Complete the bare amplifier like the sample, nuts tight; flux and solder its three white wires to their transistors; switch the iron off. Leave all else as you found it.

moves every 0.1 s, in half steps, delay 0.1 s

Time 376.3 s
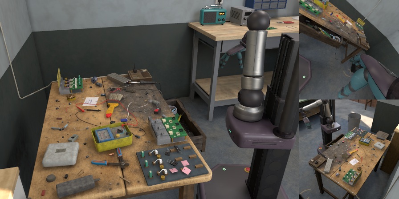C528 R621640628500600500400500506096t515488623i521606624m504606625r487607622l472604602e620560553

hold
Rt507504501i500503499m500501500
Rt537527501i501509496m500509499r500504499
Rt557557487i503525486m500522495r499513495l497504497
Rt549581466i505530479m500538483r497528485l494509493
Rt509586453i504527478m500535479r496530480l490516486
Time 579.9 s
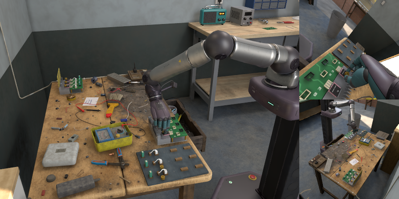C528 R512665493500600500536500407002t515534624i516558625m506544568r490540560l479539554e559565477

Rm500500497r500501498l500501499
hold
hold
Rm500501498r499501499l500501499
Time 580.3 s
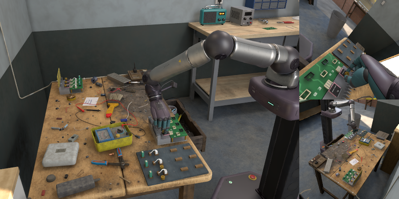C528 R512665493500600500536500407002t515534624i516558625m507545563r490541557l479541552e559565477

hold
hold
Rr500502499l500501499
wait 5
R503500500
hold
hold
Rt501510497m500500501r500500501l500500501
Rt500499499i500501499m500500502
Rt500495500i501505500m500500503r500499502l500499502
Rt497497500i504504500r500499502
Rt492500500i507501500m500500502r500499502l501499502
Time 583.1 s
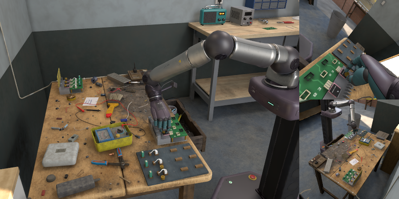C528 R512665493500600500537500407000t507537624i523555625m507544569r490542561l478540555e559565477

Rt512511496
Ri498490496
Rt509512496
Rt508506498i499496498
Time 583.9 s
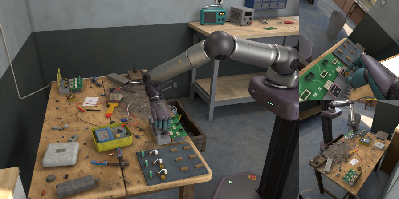C528 R512665493500600500537500407006t514531624i516560625m507544569r490542562l479540556e559565477

hold
Ri501501500
Ri500500501
Ri499501500m500499503r500500502l500500502
Ri499501500m500499504
Rt500502500i500498500m500500504r500499504l500499503
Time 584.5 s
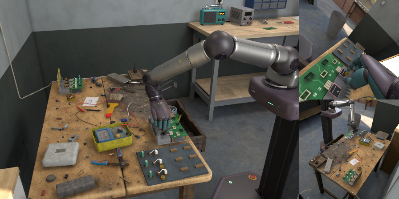C528 R512665493500600500536500407009t515529624i516563625m507544571r490542563l479540557e559565477

Rt500504500i500497500
Ri500496500
Rt500501500i500496500
Rt500498500i500496500
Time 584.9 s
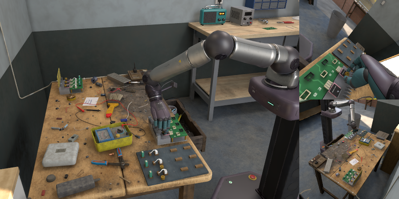C528 R512665493500600500536500407006t515532624i516560625m507544574r490541566l479539559e559565477

Ri501496500
Rt500504499i500497499r500500499
Rt501509498i501494497m500500498r500500497l500500498
Rt501513497i502490496m500500497
Rt501511497m500500497r500500497l501500497
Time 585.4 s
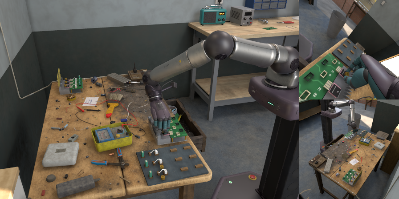C528 R512665493500600500536500407004t515532624i516558625m507544573r490541564l479539558e559565477

Rm500500497r500500497
Rm500500497l501501498
Rm500500497r500500497l500500498
Rm500500497l500500498
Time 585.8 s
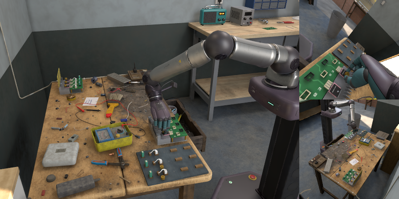C528 R512665493500600500536500407003t515533624i517558625m507544568r490541561l479540555e559565477

Rm500500497r500500497l500500498
hold
Rm500500497r499501498l500501498
hold
hold
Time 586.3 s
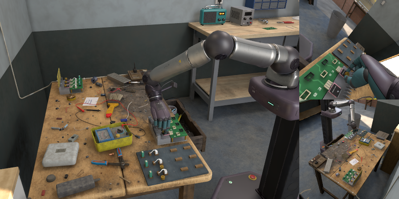C528 R512665493500600500536500407003t515533624i517558625m507544565r490541558l479540553e559565477

Rt502510497m500501499r500501499l500501499
hold
hold
Rr500501499
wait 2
Rt501509497i501491497m500500501r500500501l500500501
Rt500498500i500502500m500500502r500499502
Rt499495500i501505500m500500503r500499503l500499502
Rt496497500i504504500l501499502
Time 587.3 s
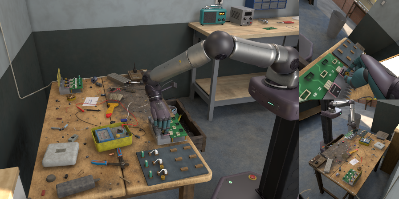C528 R512665493500600500536500407006t515531624i517559625m507545564r490542558l478542552e559565477

Rt491500500i508500500m500500502r500500502
Rt489505500i510496500m500500502l501500502
Rt491506500i508494500r500500502
Rt498508500i502493499
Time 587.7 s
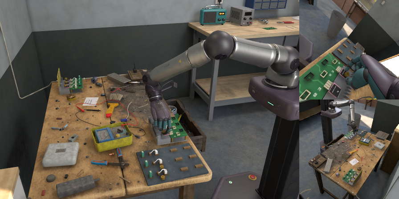C528 R512665493500600500536500407007t506531624i525560625m507545567r490541560l479541554e559565477

Rt506510499i497490498m500500501
Rt510511498i493488496l500500501
Rt511506499i495492497
Rm500500501
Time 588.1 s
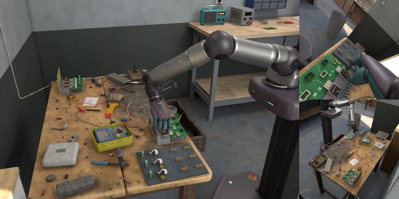C528 R512665493500600500536500407000t505539624i525552624m507545568r490541561l479541556e559565477

Rt511506499i497493497r500500501
Rt511507498i496493497
Rt512508497i496492496
Rt512509497i496492496
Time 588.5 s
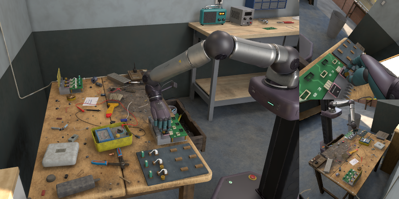C528 R512665493500600500537500407000t506537624i523554625m507545569r490541562l479541556e559565477

Rt513510497i496491496
Rt513510497
hold
Rt508509497i500490496
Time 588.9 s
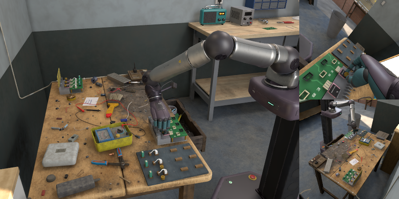C528 R512665493500600500537500407000t508536623i518556625m507545569r490541562l479541556e559565477

Rt509503499i500496498
Rt509495500i499504500m500500501
Rt509493501i499507501
hold
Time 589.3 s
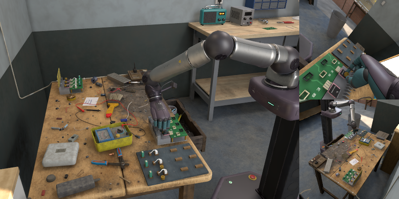C528 R512665493500600500537500407005t514532624i516559625m507545570r490541562l479541556e559565477

Rt501498500i500503500
Rt498499500
Ri501500500
Rt501500500i499500500
Rt500501500i499501500m500500502r500500502l500500502
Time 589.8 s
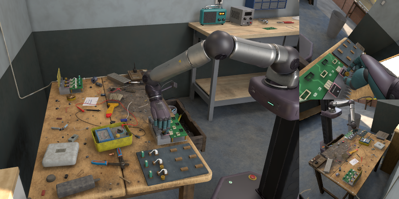C528 R512665493500600500536500407010t516529624i515563625m507545571r490541563l478541557e559565477

Rt499501500i499502500m499500502
Rt499499500i500503500r500500502
R502496501m500499501l500499501
R502492501m500499501r500499501
R501484498500502500500m500499501r500499501
R501476496500504500500m500499501r500499501l501499501
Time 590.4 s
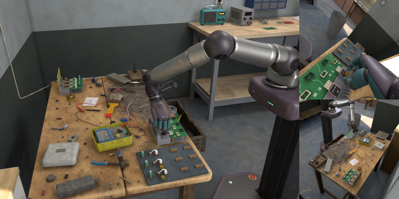C528 R512664493500600500536500407012t515528624i516565625m506544573r490541565l478540559e559564477

R500466482500516500500
R497458466500530500500
R492456441500550500500m500500501
R489458417500568500500
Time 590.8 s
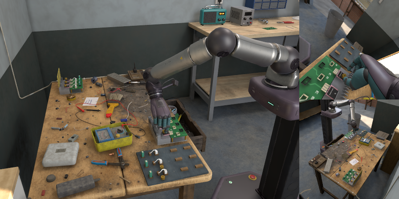C528 R512660491500600500530500405012t515528624i516565625m506544574r490540566l479539559e561561476

R488466397500584500500e561446434
R486476383500596500500e575448422
R486488378500604500500e583456415
R484500376499606502500
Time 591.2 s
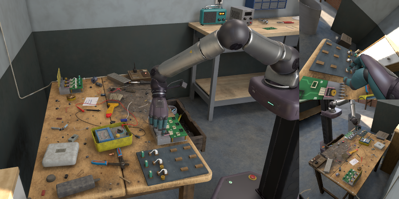C528 R509655474501600500484500401012t515528624i516566625m506544575r490540566l479539559e572551464

R485510379500602503500
R485520388500596503500
R490528404502582501500
R493536425500566500500
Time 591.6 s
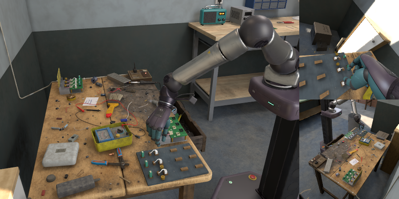C528 R507656458500600500440500420012t515528624i516566625m506544575r490540566l479539559e582548455

R496540449500544500500e529528457
R498540472499526502500
R499532486
R500522497
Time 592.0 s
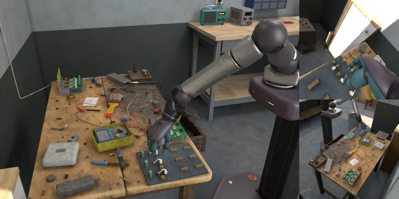C528 R506662448501600500419501441012t515528624i516566625m506544575r490540566l479539559e588551447

R500514500
R502506501
hold
hold
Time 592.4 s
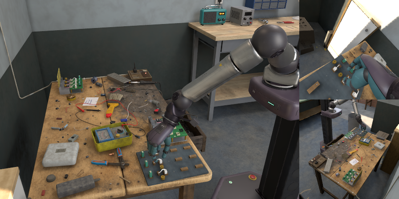C528 R506665447500600500418500443012t515528624i516566625m506544575r490540566l479539559e588553446

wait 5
R500498503
hold
hold
R503502500
R505508497
R509516492
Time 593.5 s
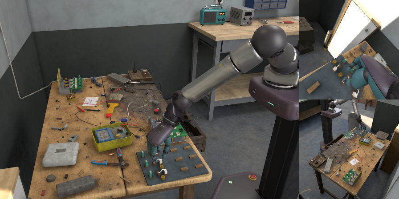C528 R506665447500600500418500442012t515528624i516566625m506544575r490540566l479539559e588553446

R511524491
R509526492
R507526495
R504522498
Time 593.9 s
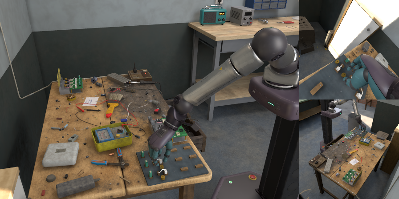C528 R507669445500600500418500442012t515528624i516566625m506544575r490540566l479539559e588556445

R503522500
R502516501
R500512503
hold
